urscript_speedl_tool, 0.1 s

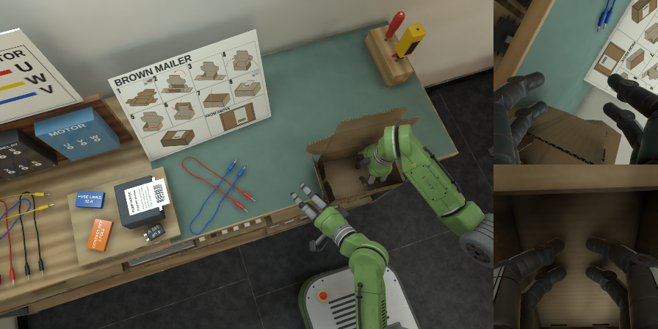R 371 1075 327, -1 100 1, 23 1 -97, 21, tips 18 -18 147, 18 19 147, -18 19 147, -18 -19 147. L 169 1003 228, -47 50 73, -58 -80 16, 67, tips 18 41 147, 18 -41 147, -18 -41 146, -18 41 146. Base. Camera 1092, 0 95 31, 100 0 0

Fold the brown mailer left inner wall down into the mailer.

speedl(in_tool([0.000, 0.000, 0.000, 0.00, 0.00, 0.00]), a=5) # right
rq_move(202) # right
set_thumb([0.000, 0.000, 0.000]) # right
set_index([0.000, 0.000, 0.000]) # right
set_middle([0.000, 0.000, 0.000]) # right
set_ring([0.000, 0.001, -0.010]) # right
speedl(in_tool([-0.094, -0.042, 0.016, 0.22, -0.23, 0.92]), a=5) # left
rq_move(119) # left
set_thumb([0.000, 0.000, 0.000]) # left
set_index([0.000, 0.000, 0.000]) # left
set_middle([0.000, 0.000, 0.000]) # left
set_ring([0.000, 0.000, 0.000]) # left
set_base([0.000, 0.000, 0.00])
